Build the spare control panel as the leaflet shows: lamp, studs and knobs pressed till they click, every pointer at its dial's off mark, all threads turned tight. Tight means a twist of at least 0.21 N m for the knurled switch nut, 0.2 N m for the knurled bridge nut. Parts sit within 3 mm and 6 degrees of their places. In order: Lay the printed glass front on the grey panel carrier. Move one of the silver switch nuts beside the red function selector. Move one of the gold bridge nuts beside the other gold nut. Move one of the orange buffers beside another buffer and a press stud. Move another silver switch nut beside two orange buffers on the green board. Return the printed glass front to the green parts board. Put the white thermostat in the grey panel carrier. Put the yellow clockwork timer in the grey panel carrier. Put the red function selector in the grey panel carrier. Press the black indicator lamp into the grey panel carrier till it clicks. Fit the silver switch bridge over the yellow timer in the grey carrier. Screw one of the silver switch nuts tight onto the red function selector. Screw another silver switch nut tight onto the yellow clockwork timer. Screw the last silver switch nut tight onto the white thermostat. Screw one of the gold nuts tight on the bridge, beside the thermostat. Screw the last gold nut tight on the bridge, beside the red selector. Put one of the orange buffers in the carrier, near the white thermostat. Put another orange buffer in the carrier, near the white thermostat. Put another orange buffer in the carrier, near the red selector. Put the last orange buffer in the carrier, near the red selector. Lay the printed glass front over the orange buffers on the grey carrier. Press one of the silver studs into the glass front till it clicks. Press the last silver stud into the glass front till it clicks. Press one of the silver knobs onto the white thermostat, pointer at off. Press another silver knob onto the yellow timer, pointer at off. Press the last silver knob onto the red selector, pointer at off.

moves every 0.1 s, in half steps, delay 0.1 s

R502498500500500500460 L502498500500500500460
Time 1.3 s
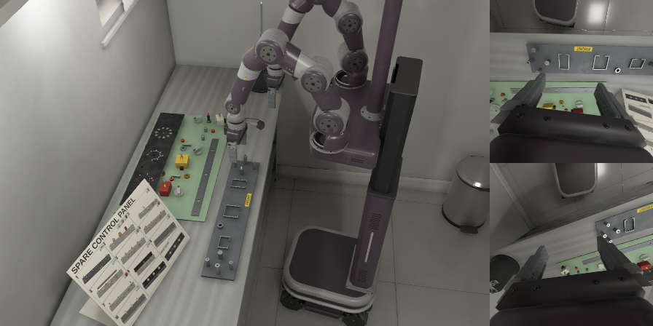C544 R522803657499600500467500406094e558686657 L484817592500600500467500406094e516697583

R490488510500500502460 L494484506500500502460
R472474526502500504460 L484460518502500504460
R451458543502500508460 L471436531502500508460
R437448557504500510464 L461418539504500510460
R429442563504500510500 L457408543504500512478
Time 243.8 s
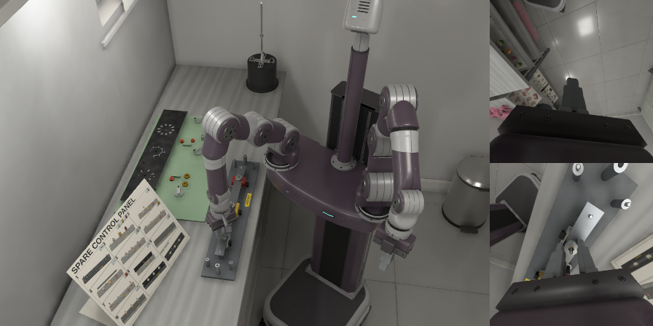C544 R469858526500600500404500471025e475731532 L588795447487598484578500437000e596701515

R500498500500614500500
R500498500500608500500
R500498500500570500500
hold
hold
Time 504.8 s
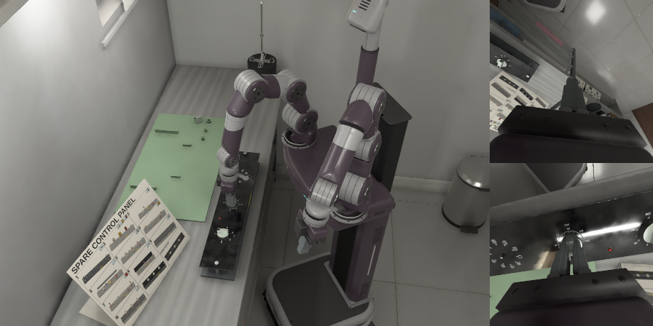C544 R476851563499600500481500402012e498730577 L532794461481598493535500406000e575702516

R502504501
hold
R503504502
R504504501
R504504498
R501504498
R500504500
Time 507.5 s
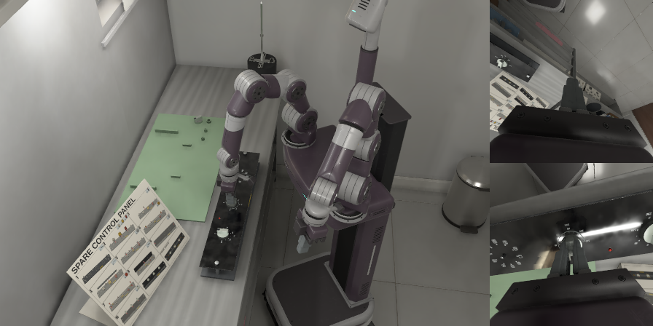C544 R476851563499600501481500402012e498730577 L532794462481598493535500406000e575702516

R499504504
R498504506
hold
hold
hold
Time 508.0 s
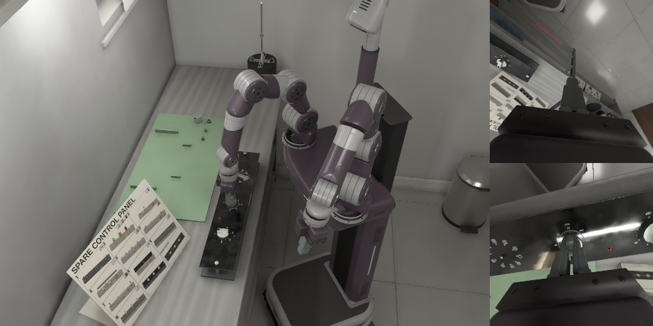C544 R475851563500600500481500402012e498730577 L533795461480598493535500406000e575702516

hold
R496504505
R495504506
hold
R495504509
R493504512
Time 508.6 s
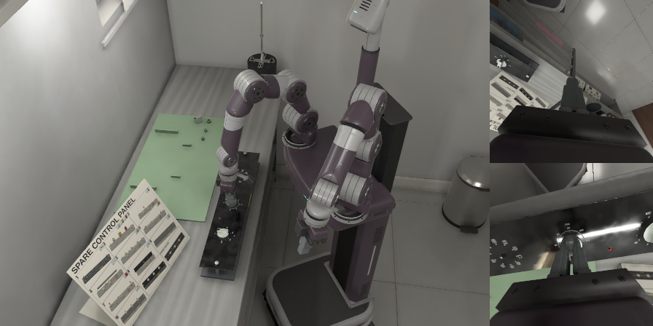C544 R475851563500600500481500402012e497730577 L533795461480598493535500406000e575702516

hold
R495504509502500501500
R499506504498500499500
R500506503495500496500
R500508503495500496500
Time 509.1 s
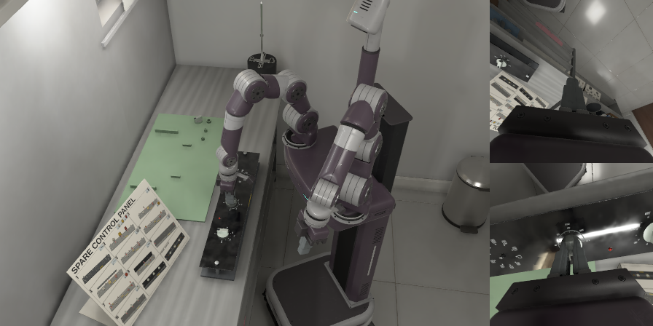C544 R475851563501600498481498402012e497730578 L533794461480598493535500406000e575702516

R502506501
R501502498
R502500497
R502500497
hold
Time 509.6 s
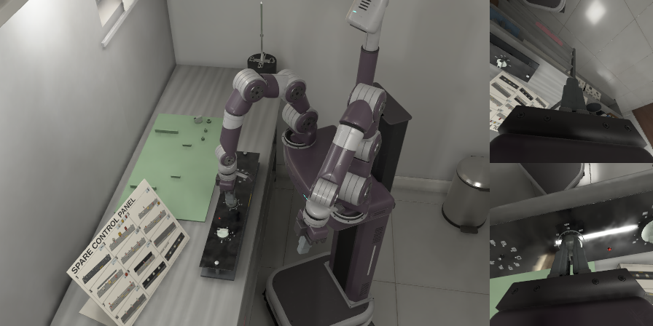C544 R475851563502600497481497402012e497730578 L532794461481598493535500406000e575702516

R502504497
R503504492
R505502491
R503502492
R500502497498500499500
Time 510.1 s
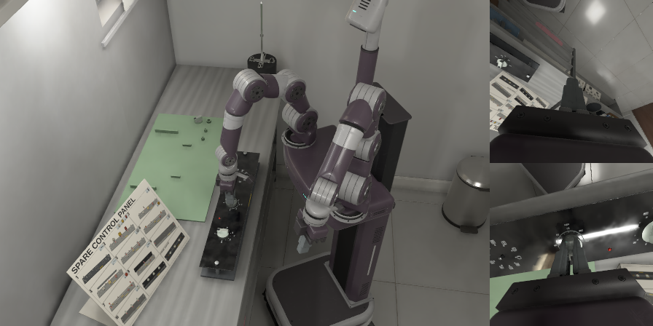C544 R475851563502600498481498402012e497730578 L532794462481598493535500406000e575702516

R498504499501500498500
R498504499503500500500
R500506500502500501500
R502506504500500500500
R504504508
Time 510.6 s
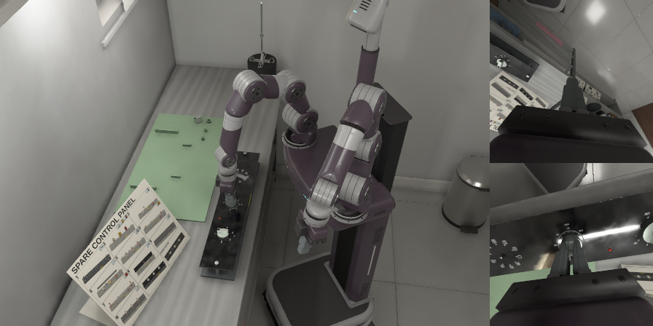C544 R475851563501600499481499402012e497730577 L533794461480598493535500406000e575702516

R505502507501500498500
R506500505
R508500506
R511502509
R512504507
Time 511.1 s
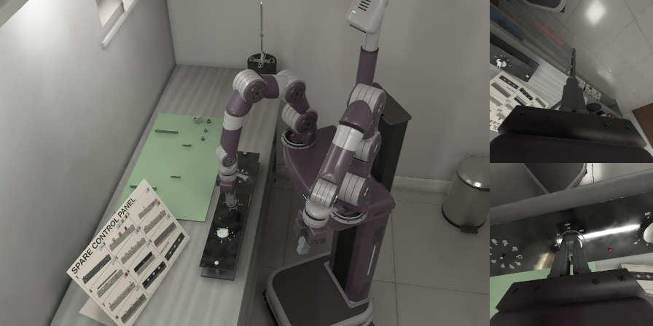C544 R476851563501600499481499402012e497729578 L532795461481598493535500406000e575702516

R515504507
R517504508
R518504507
R515506507
R512506504
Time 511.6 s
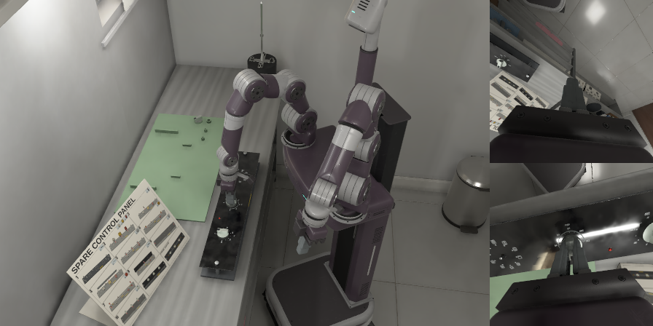C544 R476851563500600499481499402012e498729577 L532795461481598493535500406000e575702516

R508506503
R505506504
R500506503
R499504502
R498504503
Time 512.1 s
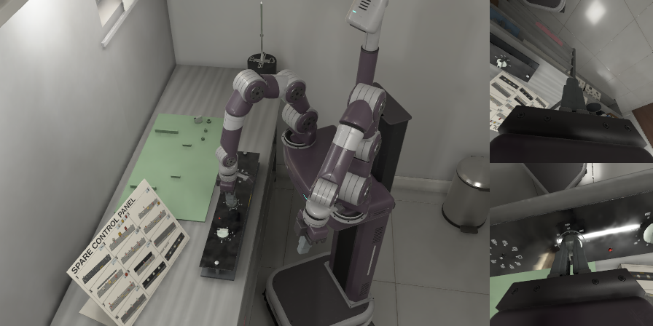C544 R476851563502600499481500402012e497730577 L533794461481598493535500406000e575702516

hold
R499506502
hold
R500504500
hold
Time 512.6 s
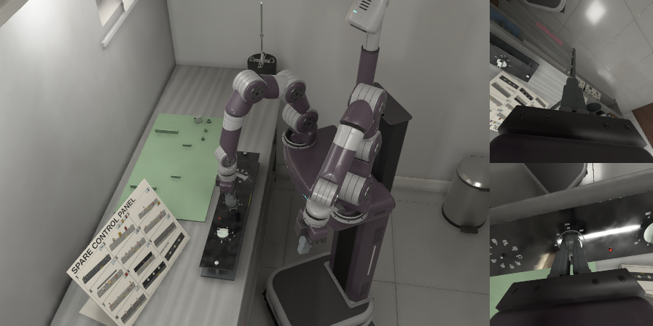C544 R475851563502600500481500402012e497730577 L533794461480598493535500406000e575702516

R500504497
hold
R498504496
R499504494
R498504493
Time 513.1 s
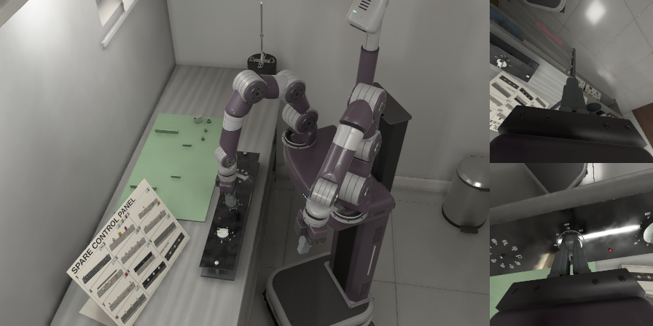C544 R475851563502600500481501402012e497730577 L533794462480598493535500406000e575702516

R496504492
R495504491
R492502488
hold
R491500493
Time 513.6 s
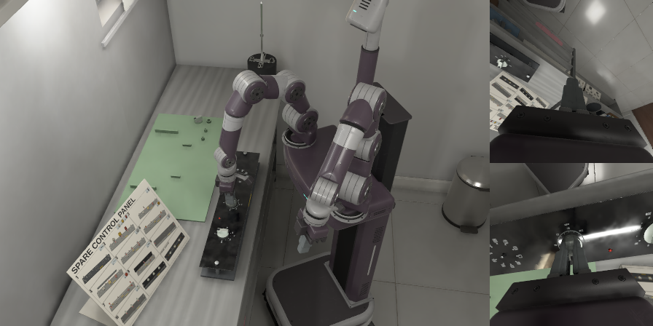C544 R475851563503600501481502402012e497730576 L533794462480598493535500406000e575702516

R492496497
R496496499
R499498502
R499502502
R499504502
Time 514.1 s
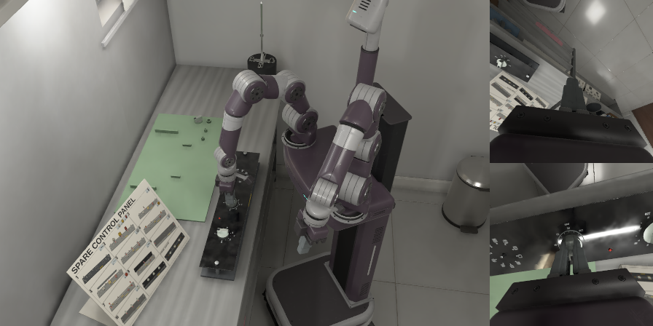C544 R475851563503600500481500402012e497730577 L532794461481598493535500406000e575702516

R499506502
hold
R499504502
R500504503
hold
R502504501
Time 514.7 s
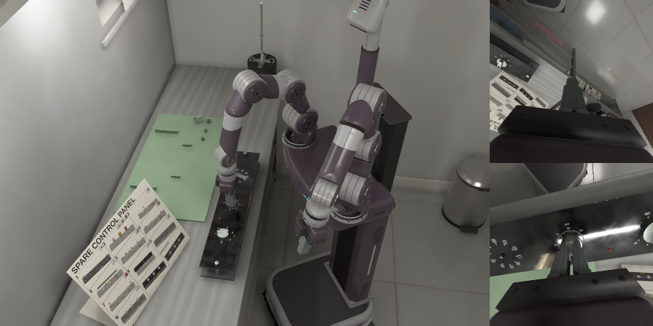C544 R475851563502600499481500402012e497730577 L533795461481598493535500406000e575702516

R499504502
R498504503
R496504505
R495504503
R493504505
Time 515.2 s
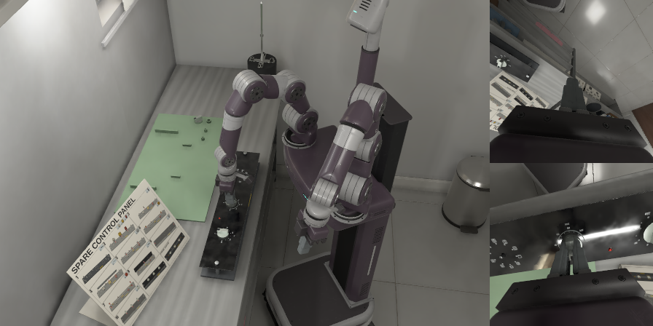C544 R475851563503600499481500402012e497730578 L533795461480598493535500406000e575702516

R492506507
R489504507
hold
R492502507
R495498503
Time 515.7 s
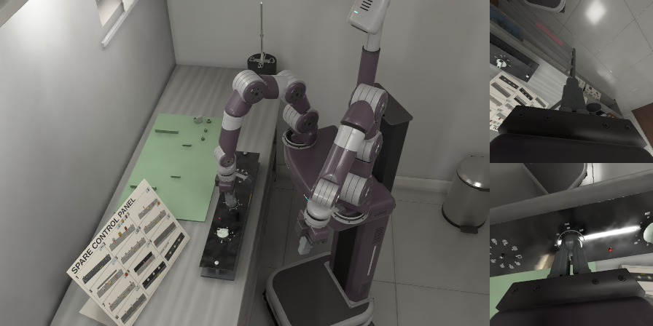C544 R475851563503600499481500402012e496730578 L533795461480598493535500406000e576702516

R499498502
R501500498
R501502498
R503504500
hold
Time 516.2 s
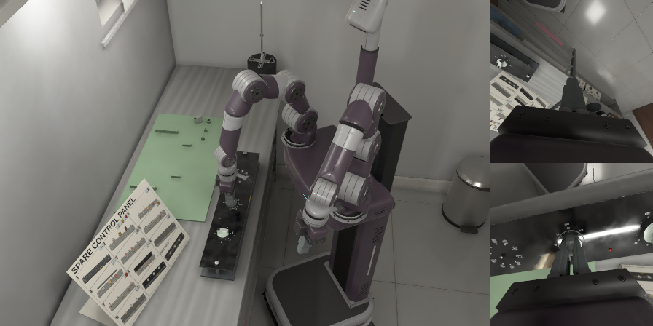C544 R475851563502600500481500402012e497730577 L532794461481598493535500406000e575702516

hold
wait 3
R503504502
R502504504
hold
R503504505
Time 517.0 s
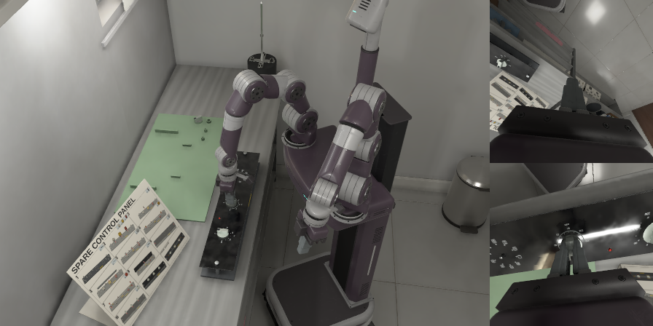C544 R475851563502600499481500402012e497730577 L532794461481598493535500406000e575702516

R504504508
R505504509
hold
R508506509
R510506510
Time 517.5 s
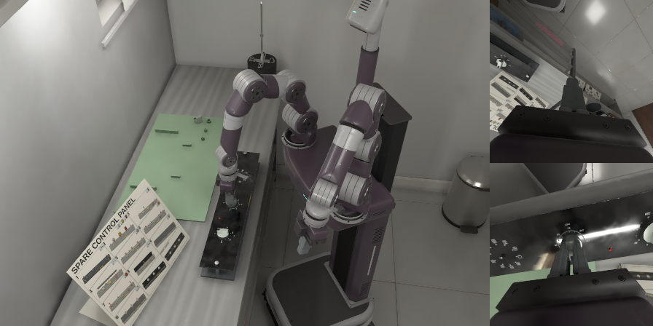C544 R475851563501600499481499402012e497730578 L532795461481598493535500406000e575702516

R511504512
R513504513
R516506512
R513506510
R512504507
